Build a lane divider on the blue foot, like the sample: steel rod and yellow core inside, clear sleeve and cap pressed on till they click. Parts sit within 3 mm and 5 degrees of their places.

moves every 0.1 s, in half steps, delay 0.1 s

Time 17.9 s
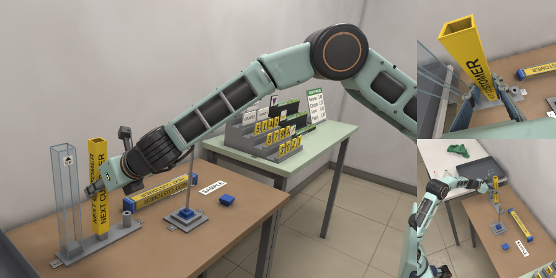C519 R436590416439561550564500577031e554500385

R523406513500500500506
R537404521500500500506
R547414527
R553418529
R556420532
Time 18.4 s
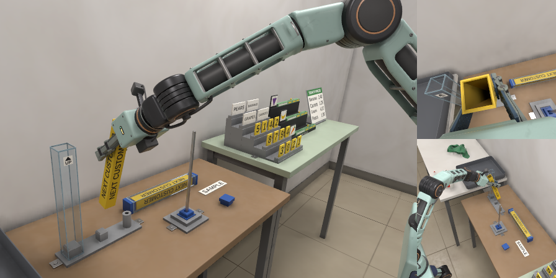C519 R446565421439561550564500577029e569483389

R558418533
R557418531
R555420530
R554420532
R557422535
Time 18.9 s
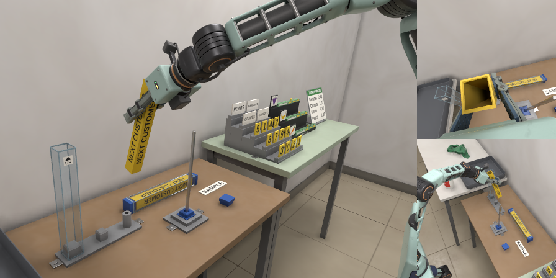C519 R461543430439561550564500577029e589470391

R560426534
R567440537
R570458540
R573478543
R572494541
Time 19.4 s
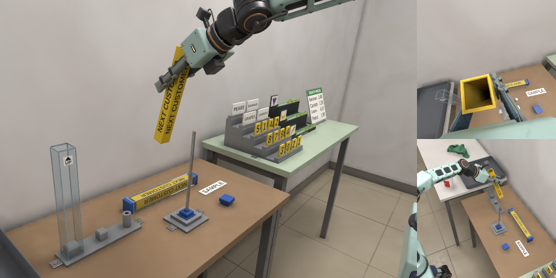C519 R479527440439561550564500577029e607463388

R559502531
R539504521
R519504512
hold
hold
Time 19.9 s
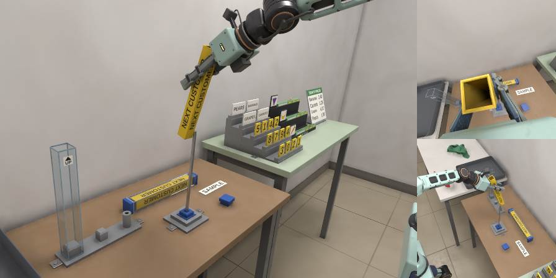C519 R491528446439561550564500577029e614461386

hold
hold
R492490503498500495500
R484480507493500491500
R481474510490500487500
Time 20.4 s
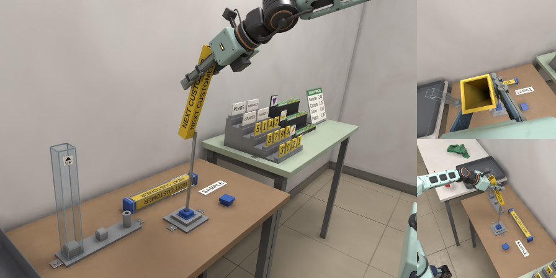C519 R490526446441564550564499577029e612461388

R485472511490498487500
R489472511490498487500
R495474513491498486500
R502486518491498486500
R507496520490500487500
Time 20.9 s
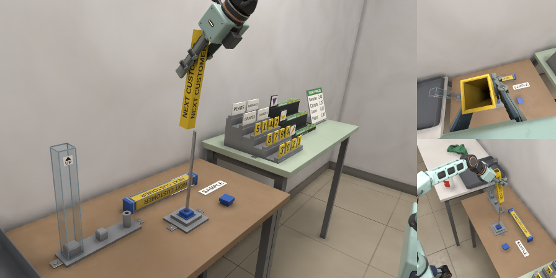C519 R487519449449575542563499578029e605464394

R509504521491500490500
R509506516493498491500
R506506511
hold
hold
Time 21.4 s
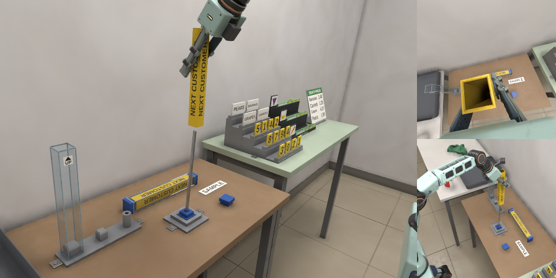C519 R489520453455582536562499579029e603466398

hold
R498520499500502500500
R495542496
R491560490
R492568488
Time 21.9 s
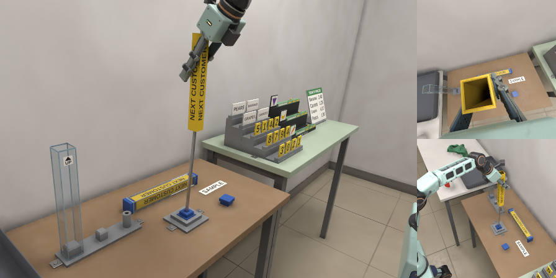C519 R488526453455581537563499578029e602466398

R492572488
R490574487
R492572488
R495572492
R496572494
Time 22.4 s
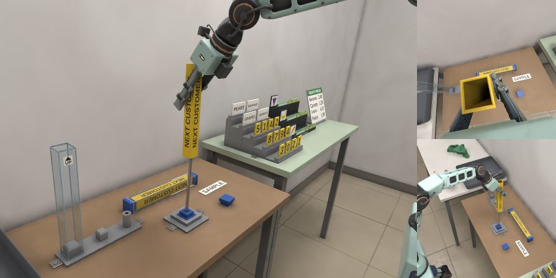C519 R486546450455581537563499578029e598468400

R496568494
R499564497
R499564497
R502568501
R503574503
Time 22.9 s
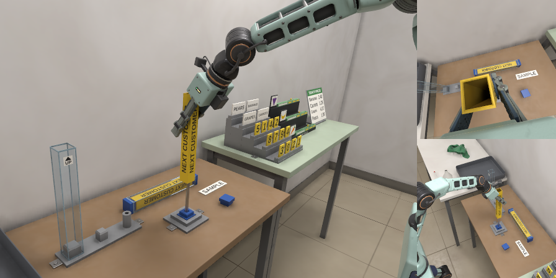C519 R485564449455581537563499578029e592471401

R504574506
R503574503
R504562501
R502544501
R502532501
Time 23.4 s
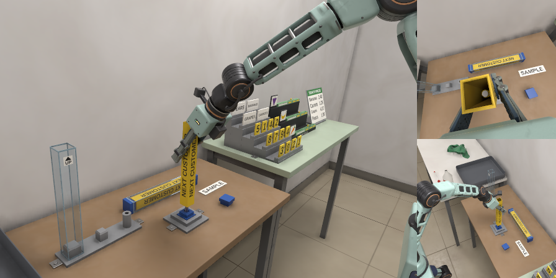C519 R486583450455581537562499578029e584475402

R499522502
R500512500
hold
hold
hold
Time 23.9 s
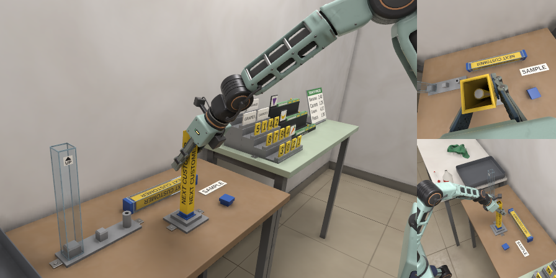C519 R486587450455581537563499578029e583476402

hold
hold
hold
hold
R500500500501500498534
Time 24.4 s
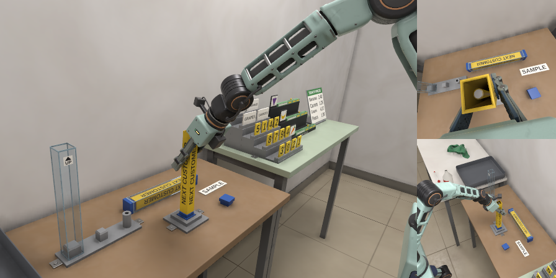C519 R486587450455581537563499578029e583476402

hold
hold
hold
hold
hold
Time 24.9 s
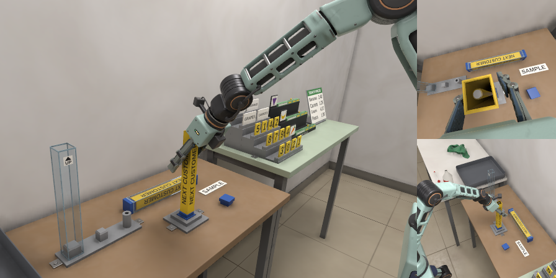C519 R486587450456582537563498578063e583476402

R503500497
R519500484
R538500468
R557500453e528470451
R561498442e532468439
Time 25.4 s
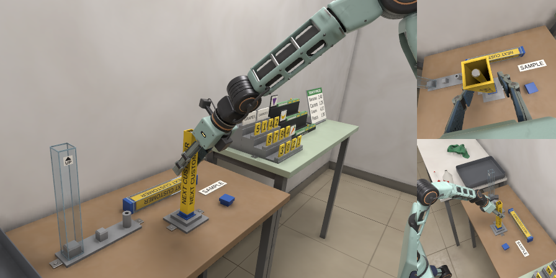C519 R493587444455581537562498578063e586472395

R543492429501500503500e529474436
R514488420503500503500
R475484415506502507500
R444482418508502507500
R421482422507500509500
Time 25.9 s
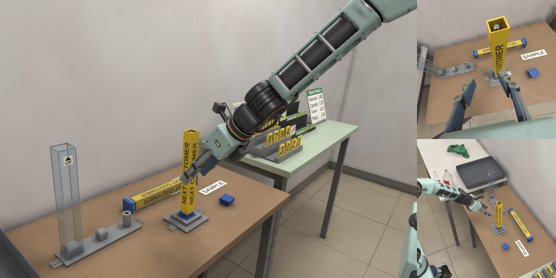C519 R492583422451577541563499578063e589469379

R413486432507502509500
R407488441507500509500
R401490445507500509500
R401490451506500511500
R402492449506500511500
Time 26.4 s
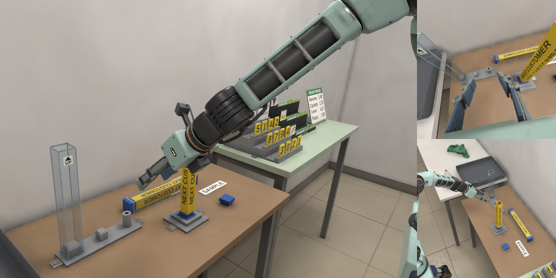C519 R467580406446570546564499577063e575478372

R404490450506500511500
R403490452506500511500e446554466
R405492452507498509500
R412492455507498509500
R433494468505500508500
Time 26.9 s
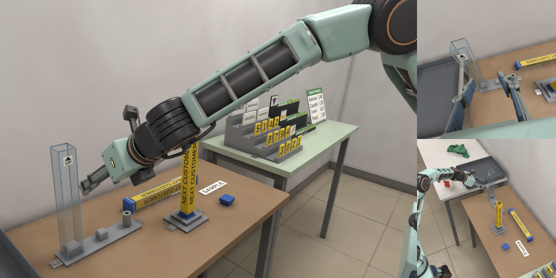C519 R441578393441563550564499577063e561493365

R455494478
R478496489503498503500
R494498498501498503500
R500500500
hold
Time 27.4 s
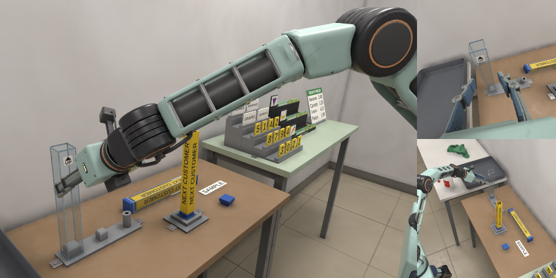C519 R436577390439561551564500577063e557497363

R496500505
R483500517
R468500528
R457500535
R457498535499500502500
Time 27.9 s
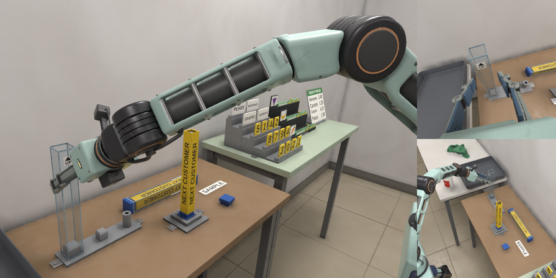C519 R429577396439561551564499577063e553502367

R462500532
R468500526
R482500512
R495498502
hold
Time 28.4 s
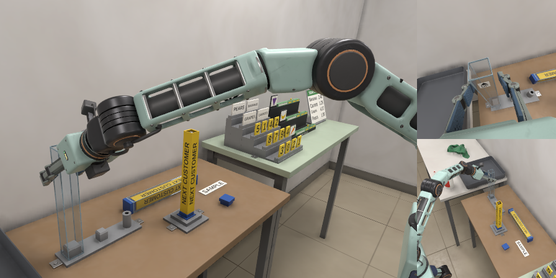C519 R423577401439560551564500577063e549508371

hold
R500500500500500500466
R500500500
hold
hold
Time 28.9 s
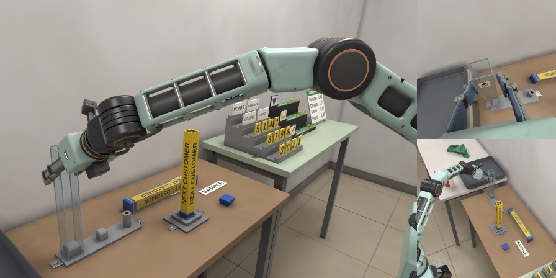C519 R423576401439560551564500577043e549508371

hold
hold
R500496500
R500476500
R500452500
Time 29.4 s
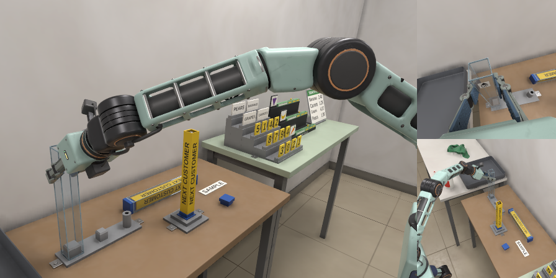C519 R423575401439560551564500577037e550507371

R502432501
R507422505
R518408514
R533404521
R547412533e553430514
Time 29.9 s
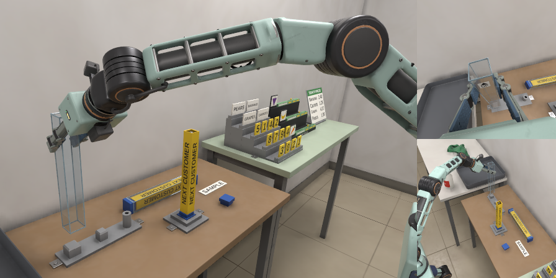C519 R427553404439560551564500577037e556496375

R558424539
R564426544
R566428545500500500500
R564430544
R566430545
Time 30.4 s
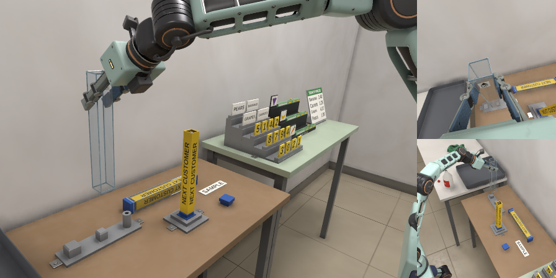C519 R444533415438560551564500577037e574478380

R566430545
R564430544501500498500
R564430546
R566432545
R568434546
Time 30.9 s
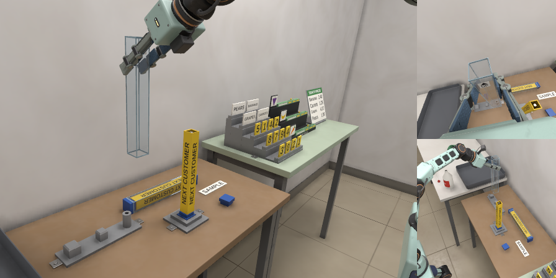C519 R462514427438560551563500577037e593467385

R569440548
R571454549
R574468552
R574486552
R567498547
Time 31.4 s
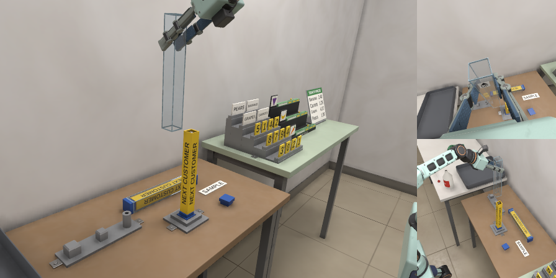C519 R482503440438560551563500577037e610461384

R554504538
R537504525
R517504511
hold
R500500500
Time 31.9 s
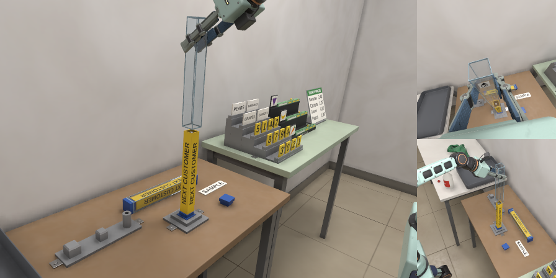C519 R490504446439560551564500577037e617460383

hold
R500502500
R500508500
R500514500
R500516500
R500514500
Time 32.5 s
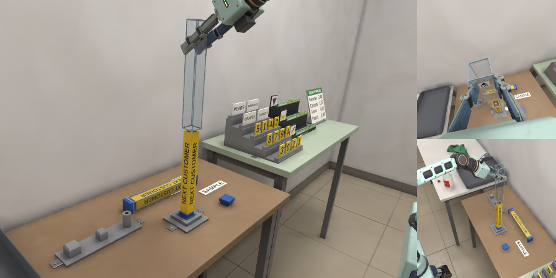C519 R490506446439560551564500577037e617460383

R500512500
R502512501
hold
hold
hold
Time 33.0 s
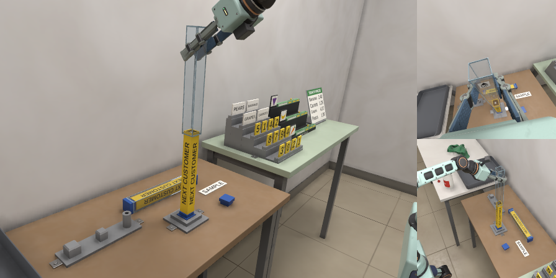C519 R491509447439560551564500577037e617460383

R500502500
R498522499
R498546499
R500570500
R500584500
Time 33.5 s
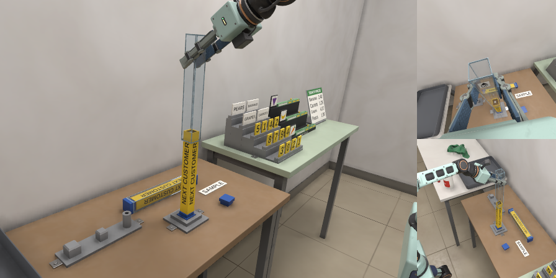C519 R490518447439560551564500577037e615460384

R500592500
R501592498
R501592498
R501594498
R500594500
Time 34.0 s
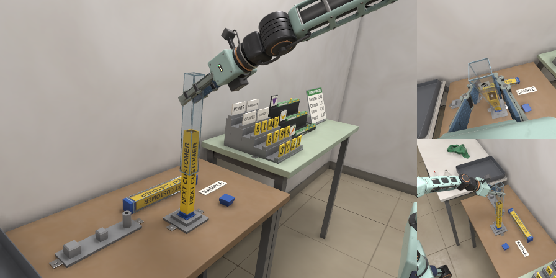C519 R490543447438560551564500577037e608462386

R500592500
R501590498
R501586498e450518507
R500566500
R498546499
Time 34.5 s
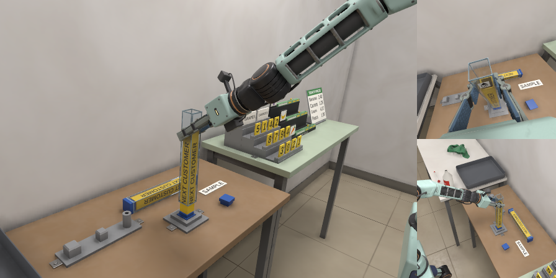C519 R490566446438560551563500577037e595466388

R502522501498502499500
hold
hold
hold
R499502502
R499506504
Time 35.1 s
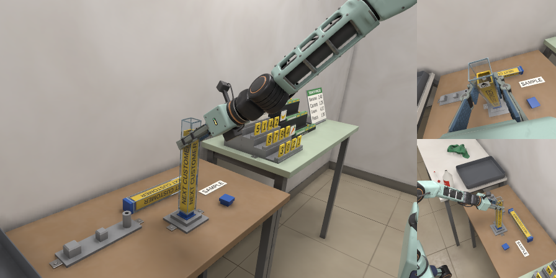C519 R490569446439561551564500577037e593467389

R499508502
R500508500
R501510498
R500510500
R502510501
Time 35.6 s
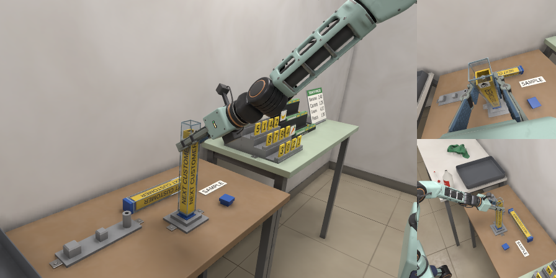C519 R490572447439561551564500577037e592468390

R502510501
R502510501
R500510500
R501510498499500497500
R501514498
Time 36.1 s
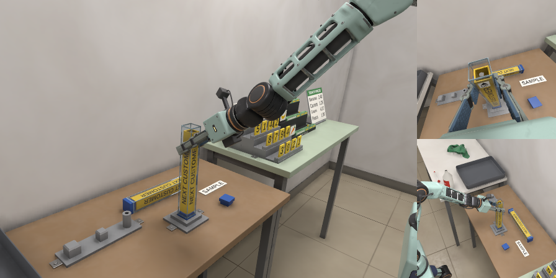C519 R490573447439560551564500577037e591469391

hold
hold
hold
R501520498497500497500
R501524498496500494500
R501528498
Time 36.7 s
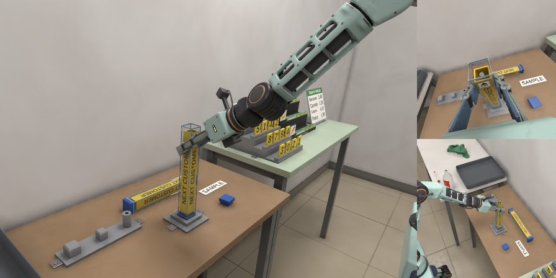C519 R490573447439561551564500577037e590469391

R503532497496498494500
R503530497494498493500
hold
hold
hold
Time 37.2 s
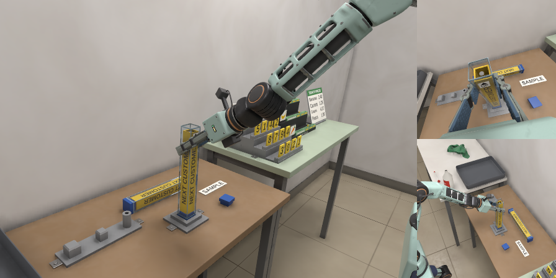C519 R490574447439561551564500577037e590469391

R503526499496498494500
R503520499
R501514498497498497500
R500510500499500497500
R500506500
R500504500
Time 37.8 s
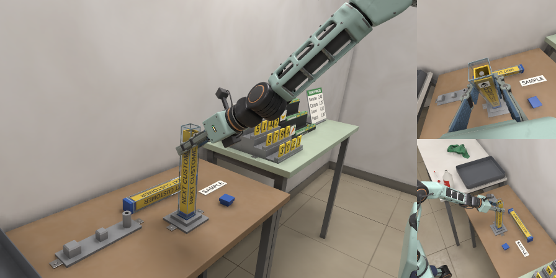C519 R490574447439561551564500577037e591469391

hold
R500504500500498500500
hold
hold
R500504500501500498524
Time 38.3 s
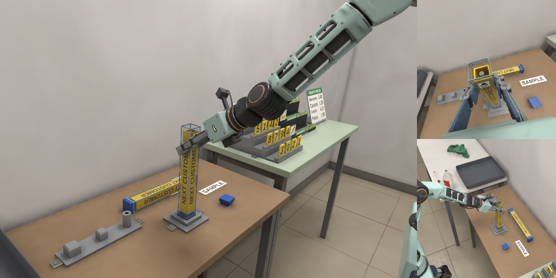C519 R490574447439561551564500577037e591469391

hold
hold
hold
hold
hold
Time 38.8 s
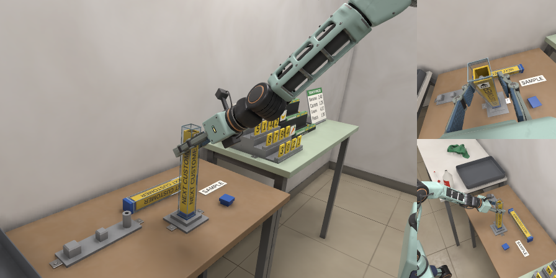C519 R490574447439561551564500577062e590469391

R503500497
R517500485
R534500472
R554502461
R566510463498500499500
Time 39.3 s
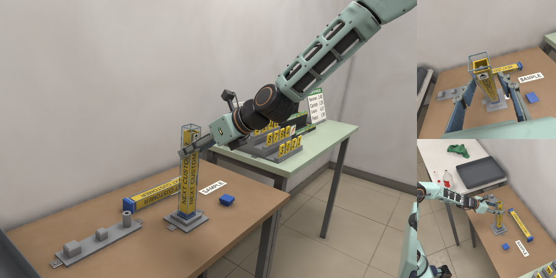C519 R497574441439561551564500577062e596466389

R568534485498498499500
R566556517499496497500
R562572539497496497500
R557574546497494497500e484520569
R554576549497494497500e488528592
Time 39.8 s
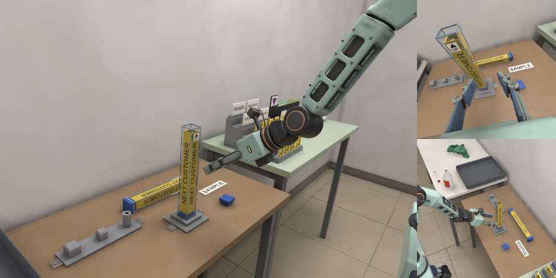C519 R514589446438563548561500579062e597468398

R551574552497494497500e499536609
R549574557499494497500e511546620
R545572560499494497500e527556624
R539568560497496497500e541560621
R533560558497496497500e552562610
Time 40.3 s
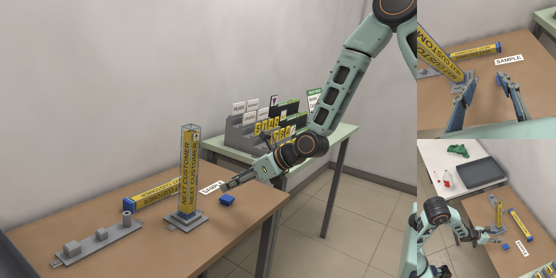C519 R527608461438566543557500582062e601481429

R524546548e549552583
R517532532500498500500e539540556
R507514516e520520527
hold
R500500500
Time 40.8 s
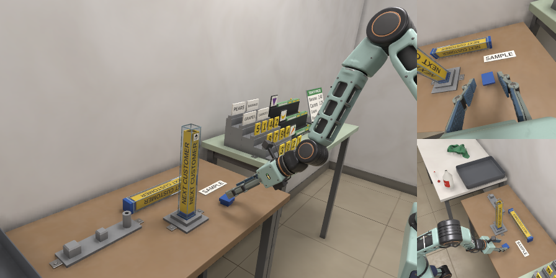C519 R530616468438566542556500583062e609489443

hold
R499502502
R492512505
R483526511
R479536515
R479538515
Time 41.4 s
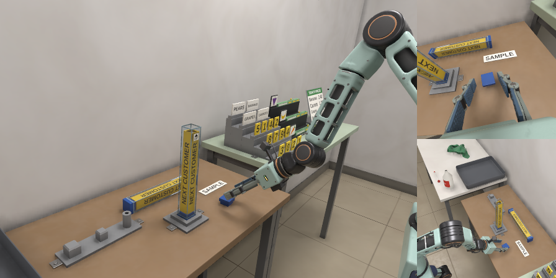C519 R528620470438566542556500583062e607494446

R482532512
R486524509
R492512505
hold
R500500500
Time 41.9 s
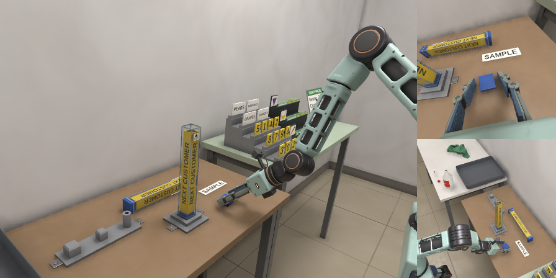C519 R524626473438566542556500583062e604500449

hold
R500500500500500500469
hold
hold
hold
hold
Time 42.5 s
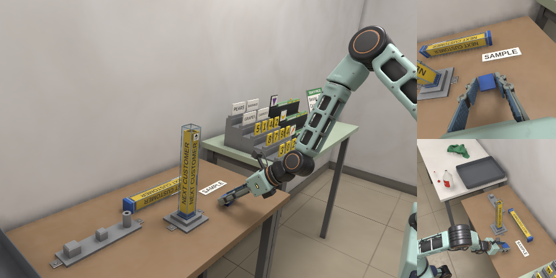C519 R524626473438566542556500583040e604500449

hold
R500496500
R500476500
R498452499
R495428496
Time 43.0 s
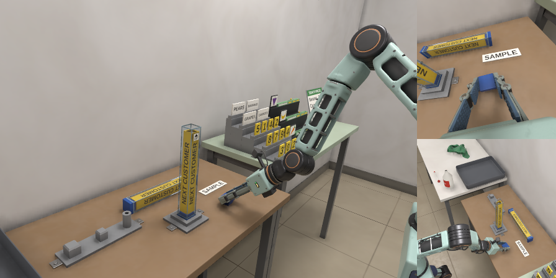C519 R524623473438566542556500583039e605495447

R490412494498502499500
R481402488500504500500
R474400484500504500500e499422408
R469400480500504500500e498428399
R469398481500504500500e503438398
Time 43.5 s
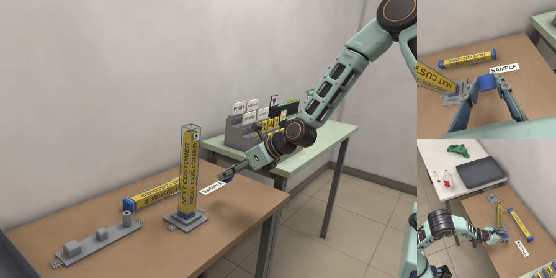C519 R520598470439566543558500582039e608475425

R470398482501504498500e507446400
R470400482503504499500e506454402
R472412483502504501500e504468412
R475424486500504500500e502478423
R481436488500504500500
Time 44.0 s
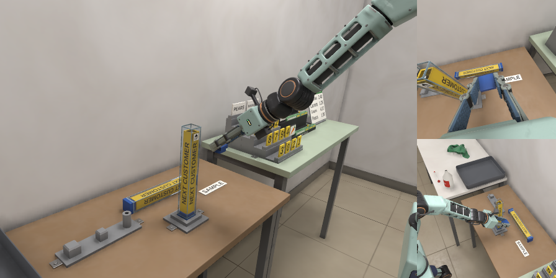C519 R512572465441566546561499579039e609464400

R485450490
R490468492
R493478497
R491478496500502500500
R489476496500502500500e502498488
